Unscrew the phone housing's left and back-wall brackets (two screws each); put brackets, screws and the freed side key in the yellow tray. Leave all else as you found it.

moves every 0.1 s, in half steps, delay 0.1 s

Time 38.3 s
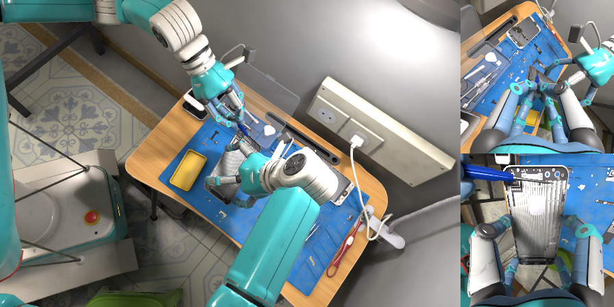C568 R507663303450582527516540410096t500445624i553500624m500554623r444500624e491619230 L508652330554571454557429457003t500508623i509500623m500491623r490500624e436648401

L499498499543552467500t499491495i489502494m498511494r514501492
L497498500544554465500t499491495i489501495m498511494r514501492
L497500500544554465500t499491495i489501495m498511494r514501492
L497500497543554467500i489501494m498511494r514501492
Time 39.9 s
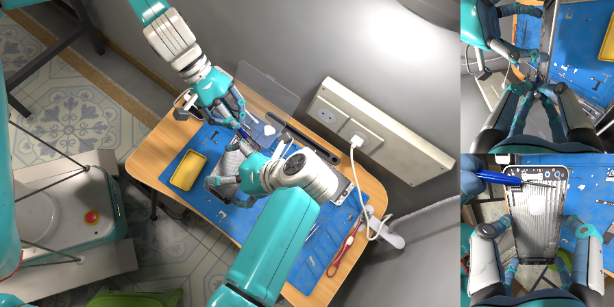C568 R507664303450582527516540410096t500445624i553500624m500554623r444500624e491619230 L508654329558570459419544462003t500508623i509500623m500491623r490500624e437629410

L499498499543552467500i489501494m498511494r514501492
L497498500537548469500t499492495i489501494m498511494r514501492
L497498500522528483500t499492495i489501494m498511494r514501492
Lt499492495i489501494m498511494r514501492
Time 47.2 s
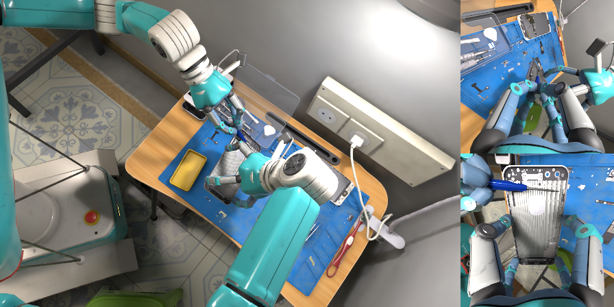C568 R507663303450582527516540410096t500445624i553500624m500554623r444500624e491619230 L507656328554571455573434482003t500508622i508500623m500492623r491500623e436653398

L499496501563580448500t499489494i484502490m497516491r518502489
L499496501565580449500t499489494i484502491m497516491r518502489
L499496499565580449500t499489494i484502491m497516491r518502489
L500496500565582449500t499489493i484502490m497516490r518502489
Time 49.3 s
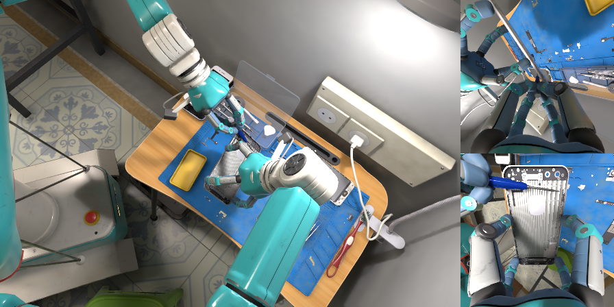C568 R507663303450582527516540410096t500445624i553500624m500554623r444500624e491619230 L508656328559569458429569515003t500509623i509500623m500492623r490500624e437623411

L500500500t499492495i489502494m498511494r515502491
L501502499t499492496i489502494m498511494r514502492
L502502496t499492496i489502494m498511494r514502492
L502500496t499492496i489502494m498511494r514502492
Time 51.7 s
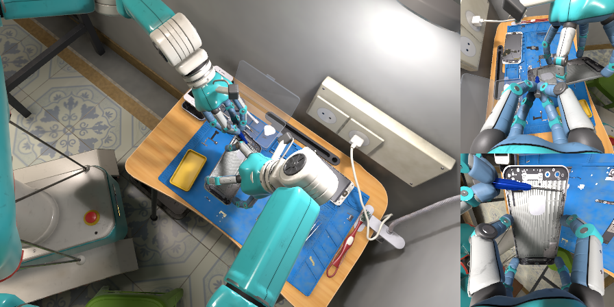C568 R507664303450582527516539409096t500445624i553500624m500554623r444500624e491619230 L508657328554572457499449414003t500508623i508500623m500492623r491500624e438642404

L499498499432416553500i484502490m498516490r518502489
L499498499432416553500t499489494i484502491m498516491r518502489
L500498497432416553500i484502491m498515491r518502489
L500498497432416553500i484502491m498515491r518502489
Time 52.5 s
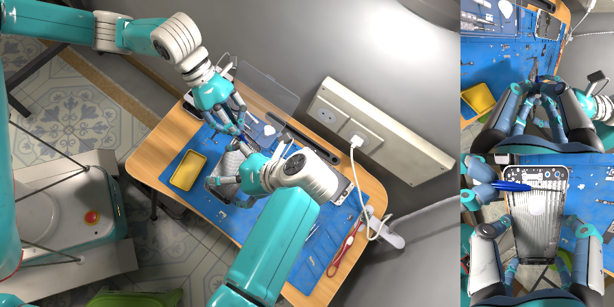C568 R507664303450582527516539409096t500445624i553500624m500554623r444500624e491619230 L508657327555569453583465544003t500508622i508500623m500492623r491500624e434661390

L500496497434416555500t499490494i484502491m498516491r518502489
L500496497432416553500t499490494i484502491m498516491r518502489e486534434
L499496499441426545500t499489494i484502490m498516490r518502489
L496492501466456528500t499489494i484502490m498516490r518502489e494512473
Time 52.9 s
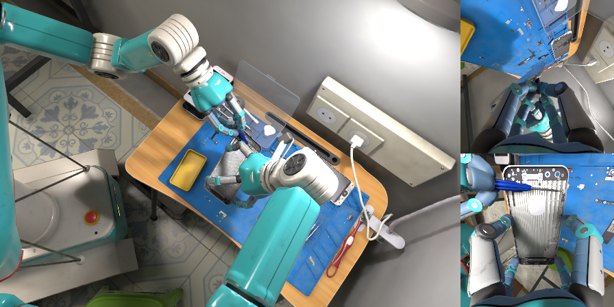C568 R507664303450582527516539409096t500445624i553500624m500554623r444500624e491619230 L508657327557567453541525588003t500508622i508500623m500492623r491500624e432669378

L494490503497494503500t499489494i484502490m498516490r518502489e505492520
L496490504531538475500t499491495i488502493m498512493r515502491e509478554
L496494501555568456500t499492495i489502494m498511494r513502492
L497496500565580449500i489502494m498511494r513502492
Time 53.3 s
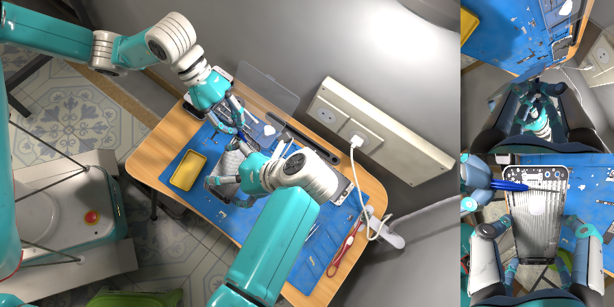C568 R507663303450582528516540410096t500445624i553500624m500554623r444500624e491619230 L507656328557568454548518586003t500508623i509500623m500492623r491500624e432668380

L499498499565580449500t499491495i488502493m498512493r516502491
L499498501565580449500t499492496i489502494m498511494r515502492
L499498501563582448500t499491495i487502493m498513493r516502491
L499496501563582448500t499490494i485502491m498515491r518502489
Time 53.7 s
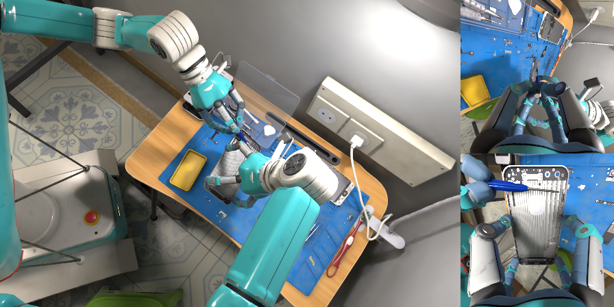C568 R507663303450582527516540410096t500445624i553500624m500554623r444500624e491619230 L507656328555570454583460539003t500509623i509500623m500492623r490500623e434660392

L500496500565580449500t499489493i484502490m498516490r519502488
L500496500566580448500i484502490m498516490r519502488
L499496501565582447500i484502490m498516490r518502489
L499496501563582448500t499489494i484502491m498516490r518502489
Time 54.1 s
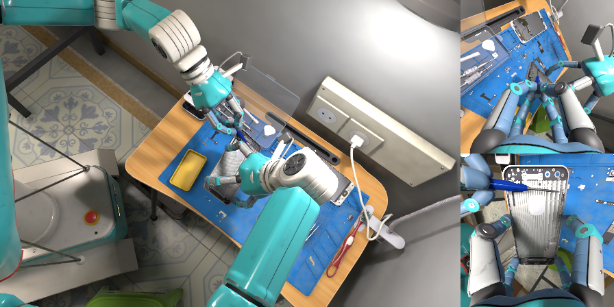C568 R507663303450582527516540410096t500445624i553500624m500554623r444500624e491619230 L507656328554571455562431464003t500508622i508500623m500492623r491500623e436650400

L500496500565580449500t499489494i484502491m498516490r518502489
L500496500565580449500i484502491m498516490r518502489
L499496499565580449500i484502490m498516490r518502489
L499496499565582449500i484502490m498516490r518502489
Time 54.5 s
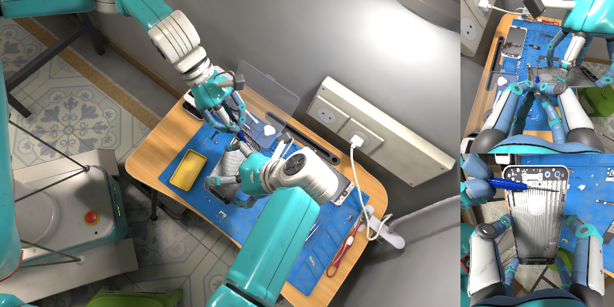C568 R507663303450582527516540410096t500445624i553500624m500554623r444500624e491619230 L508656328554572457500449414003t500508623i508500623m500492623r491500623e437641404

L500496500565582449500i484502490m498516490r518502489e501478510
L499496501563582448500i484502490m498516490r518502489
L497498500565580447500i484502490m498516490r518502489
L499494499566580448500i484502490m498516490r518502489
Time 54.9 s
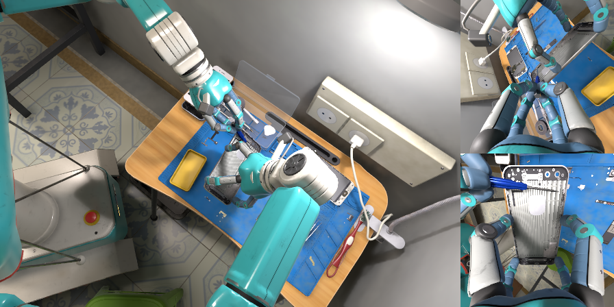C568 R507664303450582527516540410096t500445624i553500624m500554623r444500624e491619230 L508656328556572459438504422003t500508623i508500623m500492623r491500623e438635407

L499496499565580449500i484502490m498516490r518502489
L500496500565582449500i484502490m498516490r518502489
L499498501562576452500i484502490m498516490r518502489
L499496499549560461500i484502490m498516490r518502489
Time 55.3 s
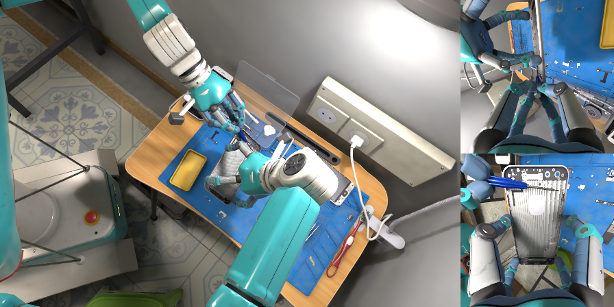C568 R507663303450582527516540410096t500445624i553500624m500554623r444500624e491619230 L508656328558570459420557482003t500508623i508500623m500492623r491500623e437627410

L499496499532540473500t499490494i485502491m498515491r517502490
L499496499516520488500t499492496i489502494m498511494r513502493
Li489502494m498511494r513502493
Li489502494m498511494r514502492
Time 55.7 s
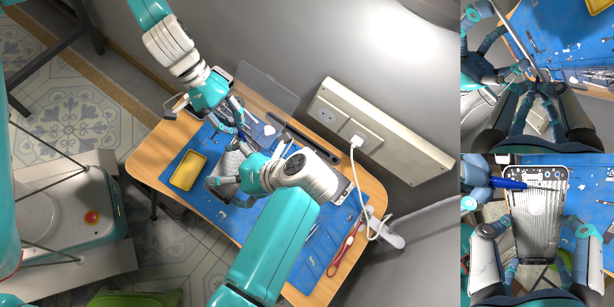C568 R507663303450582527516540410096t500445624i553500624m500554623r444500624e491619230 L508656328559569458429569515003t500509623i508500623m500492623r490500623e437623411

L499498501500500500500i489502494m498511494r514502492
Li489502494m498511494r514502492
Li489502494m498511494r514502492
L499496499i489502494m498511494r514502492
L500498497i489502494m498511494r514502492
L500500497i489502494m498511494r514502492
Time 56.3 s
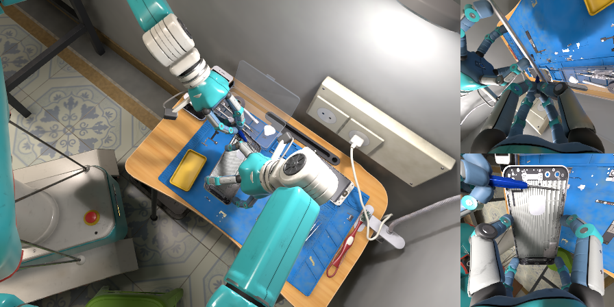C568 R507663303450582527516540410096t500445624i553500624m500554623r444500624e491619230 L508656328559569458429569515003t500509623i509500623m500492623r490500623e437623411

L500502497i489502494m498511494r514502492
L503502497i489502494m498511494r514502492
Li489502494m498511494r514502492
Li489502494m498511494r514502492
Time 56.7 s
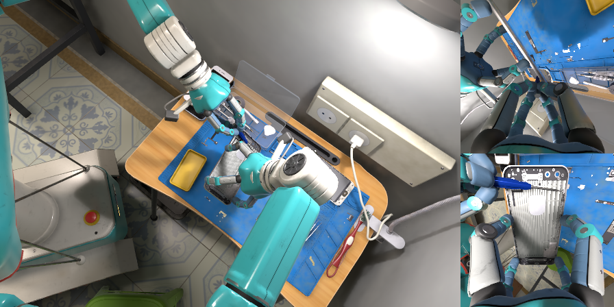C568 R507664303450582527516540410096t500445624i553500624m500554623r444500624e491619230 L508657328559569458429569515003t500509623i509500623m500492623r490500623e437624410

Li489502494m498511494r514502492
Li489502494m498511494r514502492
Li489502494m498511494r514502492
Li489502494m498511494r514502492
Li489502494m498511494r514502492
L499498499i489502494m498511494r514502492
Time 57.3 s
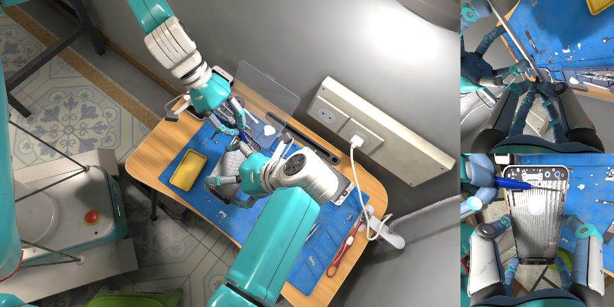C568 R507664303450582527516540410096t500445624i553500624m500554623r444500624e491619230 L508657328559569458429569515003t500509623i509500623m500492623r490500623e437624410

L500500497491490505500i489502494m498511494r514502492
L500500497466458525500t499492495i489502494m498511494r514502492
L500498500444430545500t499491495i488502494m498512493r515502492
L500498500434418552500t499490494i486502492m498514491r517502490
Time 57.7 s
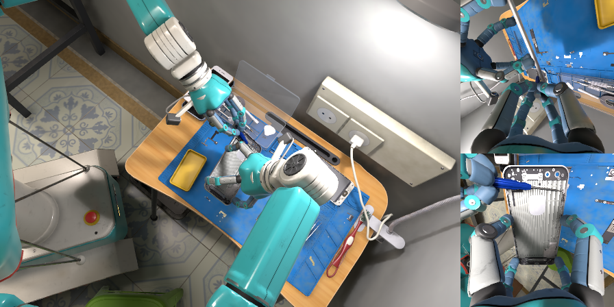C568 R507664303450582527516539409096t500445624i553500624m500554623r444500624e491619230 L508657327559570459421560489003t500508623i509500623m500491623r490500623e438626410

L499498499432416553500t499489493i484502490m498516490r518502489
L500500500432416553500t499489493i484502490m498516490r518502489
L500498500432416553500t499489493i484502490m498516490r518502489
L500498500432416553500t499490494i484502491m498516491r517502490
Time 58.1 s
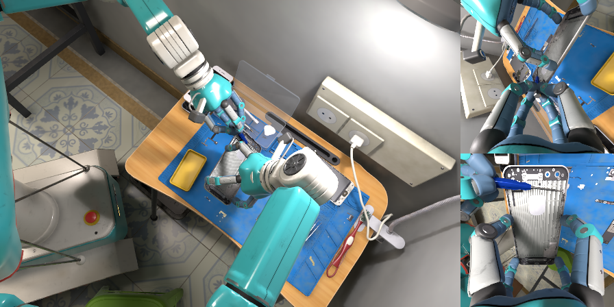C568 R507664303450582527516539409096t500445624i553500624m500554623r444500624e491619230 L508657328556572459436507424003t500508622i508500623m500492623r491500623e438634407

L499498499432416553500t499490494i484502491m498516491r517502490
L499500499432416553500t499489494i484502491m498516491r517502490
L499498499432416553500t499489494i484502491m498516491r517502490
L499498499432416553500t499489494i484502491m498516491r517502490e494548473
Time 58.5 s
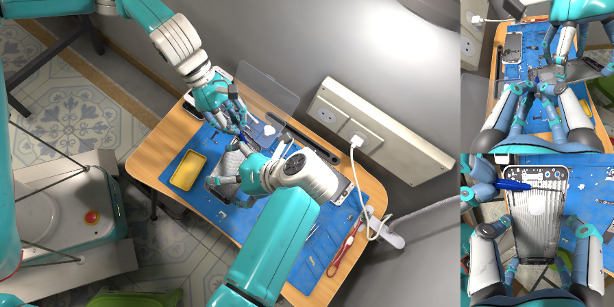C568 R507664303450582527516539409096t500445624i553500624m500554623r444500624e491619230 L508657328554572457499449414003t500508622i508500623m500492623r491500623e437642404

L499498499432416553500i484502490m498516490r518502489
L499500499432414553500t499489493i484502490m498516490r517502489
L500500497434416555500t499489493i484502490m498516490r517502489
L500498497432416553500t499489494i485502491m498516491r517502490
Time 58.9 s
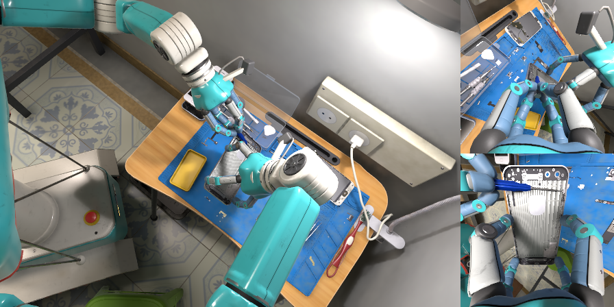C568 R507664303450582527516539409096t500445624i553500624m500554623r444500624e491618230 L508657328554571455564431468003t500508622i508500623m500492623r490500623e436652398

L499496499432416553500t499490494i485502491m498516490r517502490
L499496499432416553500t499490494i485502491m498516490r517502490e490546453
L500496497432416553500t499489493i485502491m498516490r518502490
L500498497434416555500t499489494i485502491m498516491r518502490
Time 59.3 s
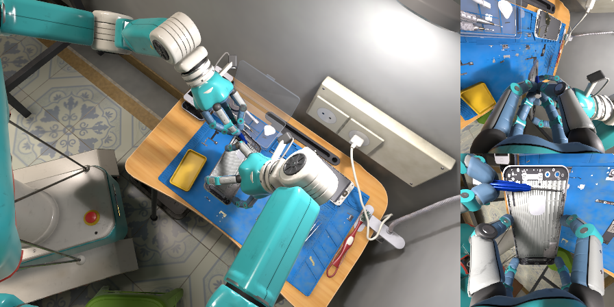C568 R507664303450582527516539409096t500445624i553500624m500554623r444500624e491618230 L508657327555569453582465545003t500508622i508500623m500492623r490500623e434661390

L500498497434416555500t499489494i485502491m498516491r518502490
L500496497434416552500i485502491m498516490r518502490
L499496499441426545500t499489494i485502491m498516490r518502490
L496492501465456527500i485502491m498516490r518502490
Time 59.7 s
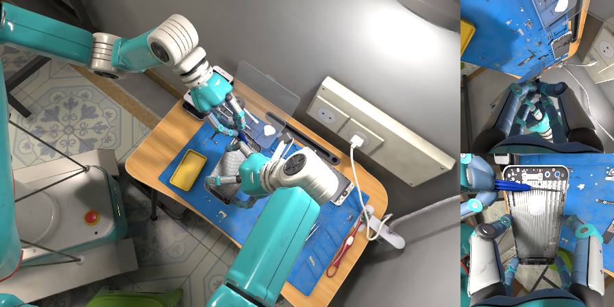C568 R507664303450582527515539409096t500445624i553500624m500554623r444500624e491619230 L508657327557568454541525588003t500508623i508500623m500492623r490500624e431669378

L493490504497496503500i485502491m498516490r518502489e504496513
L494490503532538476500t499491495i488502494m498513493r514502492e510480550
L499494501555568456500t499492496i490502495m498511494r513502493e512470564
L497496500563580448500t499492495i489502494m498511494r514502492
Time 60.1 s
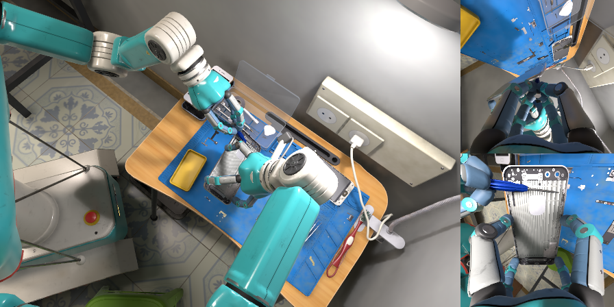C568 R507663303450582527516540410096t500445624i553500624m500554623r444500624e491619230 L507656328557568454548518586003t500508623i509500623m500492623r490500624e432668379

L499498501565580449500i488502493m498512493r515502491
L499496501565580449500t499490494i487502492m498514492r516502490
L500496500563580448500t499491495i489502494m498512493r514502492
L499496499563582448500i487502493m498514492r516502491
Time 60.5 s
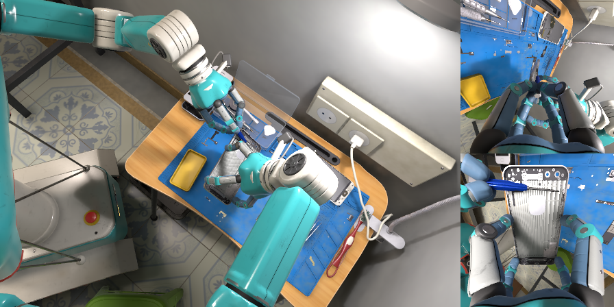C568 R507663303450582527516540410096t500445624i553500624m500554623r444500624e491619230 L507656328555569453583460539003t500508623i509500623m500492623r491500624e434660392

L499498501565582449500t499490494i485502492m498515491r517502490
L499496501566580448500t499489494i484502491m498516490r518502489
L499496501565580447500i484502491m498516490r518502489
L500496500563580448500i484502490m498516490r517502489
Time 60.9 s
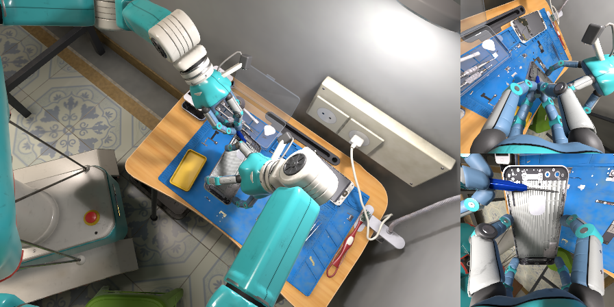C568 R507663303450582527516540410096t500445624i553500624m500554623r444500624e491619230 L507656328554571455562431464003t500508623i508500623m500492623r491500624e436651400

L500496500565580449500t499489493i484502490m498516490r517502489
L499496499565580449500t499489493i484502490m498516490r517502489
L497496500565582449500t499489493i484502490m498516490r517502489
L499498501565582449500t499490494i484502491m498516490r517502490
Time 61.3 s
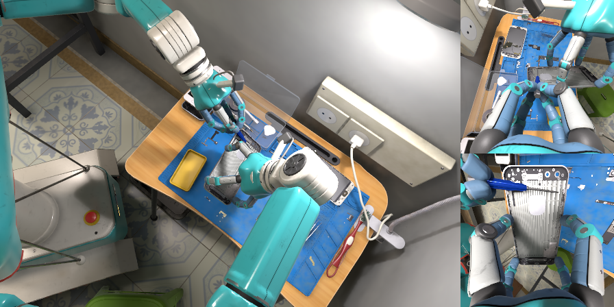C568 R507663303450582527516540410096t500445624i553500624m500554623r444500624e491619230 L507656328554572457500449414003t500508622i508500623m500492623r491500623e437642404

L500496500566582448500t499490494i484502491m498516490r517502490e501476510
L499496499566580448500t499489494i484502491m498516490r517502490
L500496500565580449500t499489494i484502491m498516490r517502490
L500496500565582449500t499489494i484502490m498516490r517502490
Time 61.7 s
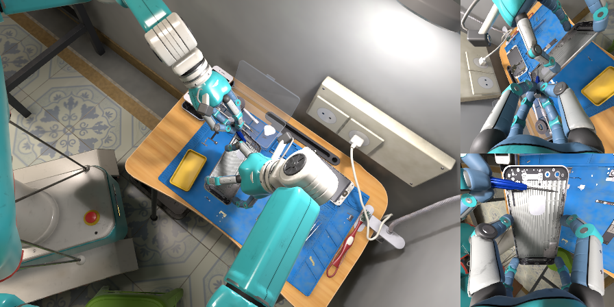C568 R507664303450582527516540410096t500445624i553500624m500554623r444500624e491619230 L507656328557572460438504421003t500508623i508500623m500492623r491500623e438635407

L499496499565582449500i484502490m498516490r517502490
L499496499565582449500t499489493i484502490m498516490r517502490
L499496501560576451500t499489493i484502490m498516490r517502490
L497496500549560461500t499489493i484502490m498516490r517502490
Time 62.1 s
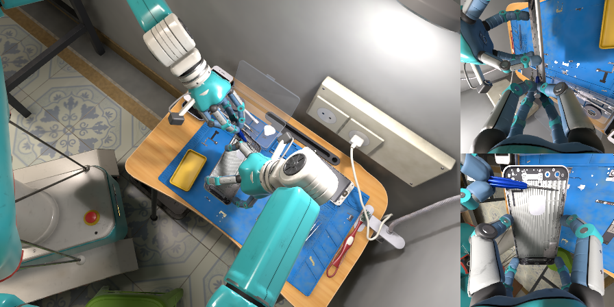C568 R507663303450582527516540410096t500445624i553500624m500554623r444500624e491619230 L508656328558570459419557483003t500508623i508500623m500492623r490500623e437627410

L499496499532540473500t499490494i484502490m498516490r517502490
L499498499516520488500t499492495i488502493m498513492r514502492
Lt499493496i489502494m498511494r513502494
Lt499492496i489502494m498511494r513502493
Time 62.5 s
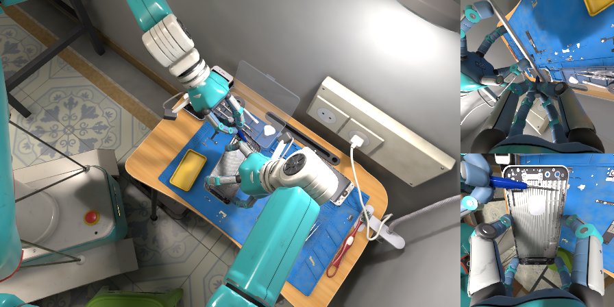C568 R507664303450582527516540410096t500445624i553500624m500554623r444500624e491619230 L507656328559569458429569515003t500509622i508500623m500492623r490500623e437623411

Li489502494m498511494r514502493
Li489502494m498511494r514502492
Li489502494m498511494r514502492
Li489502494m498511494r514502492
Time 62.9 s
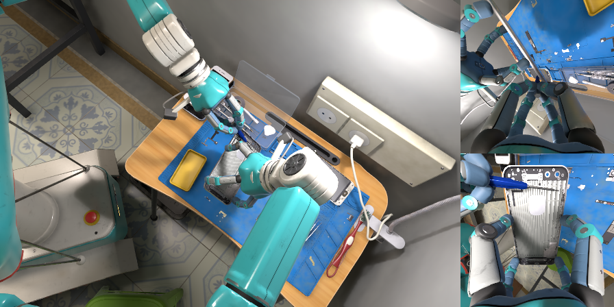C568 R507663303450582527516540410096t500445624i553500624m500554623r444500624e491619230 L507656328559569458429569515004t500509623i509500623m500492623r490500624e437623411

L500498497i489502494m498511494r514502492
Li489502494m498511494r514502492
L503500497i489502494m498511494r514502492
L503500497i489502494m498511494r514502492
Li489502494m498511494r514502492
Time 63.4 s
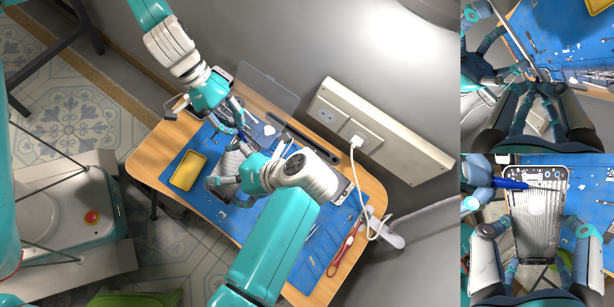C568 R507663303450582527516540410096t500445624i553500624m500554623r444500624e491619230 L508656328559569458429569515004t500509623i509500623m500492623r490500624e437623410

Li489502494m498511493r514502492
Li489502494m498511493r514502492
Li489502494m498511494r514502493
Li489502494m498511494r514502492
Li489502494m498511494r514502492
L500498500i489502494m498512494r514502492
Li489502494m498512494r514502492
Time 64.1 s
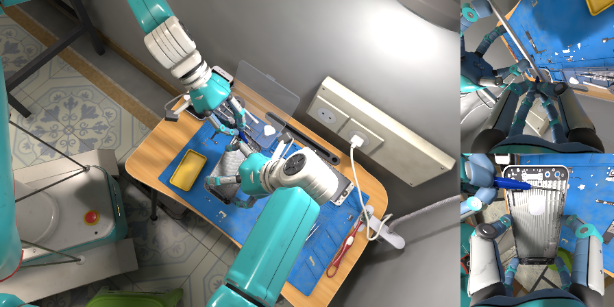C568 R507664303450582527516540410096t500445624i553500624m500554623r444500624e491619230 L508657328559569458429569515004t500508623i509500623m500491623r490500624e438624410

L500500497491490505500i489502494m498512494r514502493
L500500497466460525500i489502494m498512494r514502493
L500498500445430544500i488502493m498512493r514502492
L500498500434418552500t499491495i487502493m498514492r516502491
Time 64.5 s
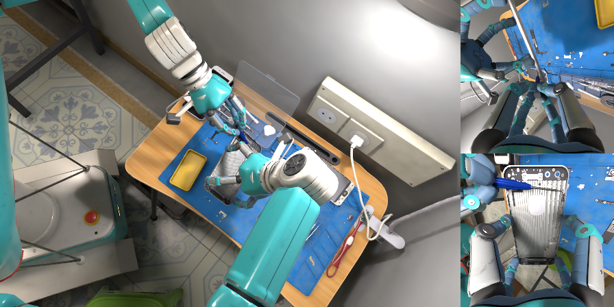C568 R508664303450582527516539409096t500445624i553500624m500554623r444500624e491619230 L508657328558570458421560489003t500508623i509500623m500491623r490500624e438626410

L499498499432416553500t499489494i485502491m498516491r517502490
L500500500432416553500t499489493i484502490m498516490r518502489
L499498499432416553500t499489493i484502490m498516490r518502489
L499498499432414553500i484502491m498516490r517502490
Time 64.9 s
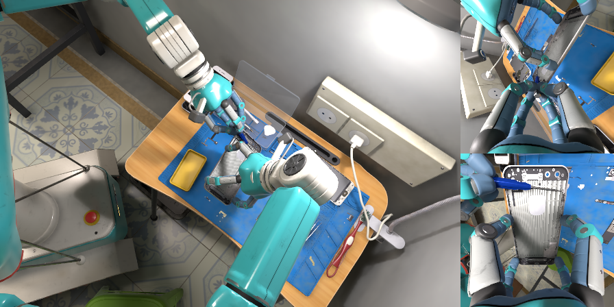C568 R507664303450582527516539409096t500445624i553500624m500554623r444500624e491619230 L508657328556572459436507424003t500508622i508500623m500492623r491500624e438634407

L499498499432416553500t499490494i484502491m498516490r517502490
L499498499432416553500i484502491m498516490r517502490
L500500500432416553500i484502490m498516490r517502489
L499498499432416553500i484502490m498516490r517502489e494548473
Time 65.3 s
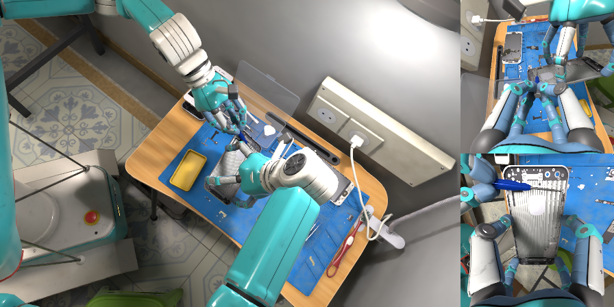C568 R507664303450582527516539409096t500445624i553500624m500554623r444500624e491619230 L508657328554572457499449414003t500508622i508500623m500492623r491500624e438642404

L499498499432416553500i484502490m498516490r517502489
L499498499432414553500i484503491m498516491r517503490
L499500499434414555500i484503491m498516490r517503490
L500498497432416553500i484503491m498516490r517503490
